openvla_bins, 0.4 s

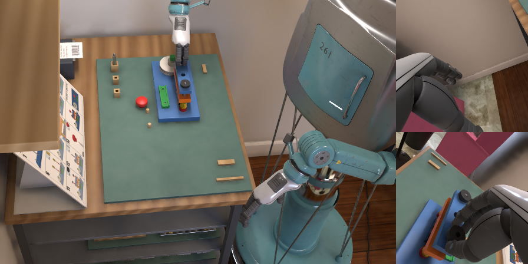R -51 -226 1734, -7 68 73, -1 74 -68, 21, tips 15 27 125, 24 63 125, 6 63 125. L 161 195 1414, -8 65 76, 83 -37 41, 96, tips 15 12 123, 21 -106 124, 4 -106 125. Base. Camera 2105, 8 -65 -76

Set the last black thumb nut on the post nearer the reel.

128 128 128 128 128 128 77 127 112 132 129 139 130 127 138 131 128 128 128 128 128 128 255 128 128 128 128 128 128 128 128 128 128 128 128
